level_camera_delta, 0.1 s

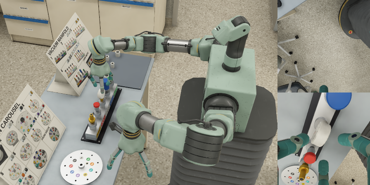R -170 1146 1278, 1 100 0, 93 -1 -36, 51, tips 0 -34 147, 29 17 147, -29 16 147. L -15 1028 753, 0 100 0, 21 0 98, 142, tips 0 82 147, 71 -41 147, -71 -41 147. Base. Camera 2190, 1 68 73, 100 -1 0

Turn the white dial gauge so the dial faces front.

R499521500500500501501t500500500i500500500m500500500 L500500500 B500500500
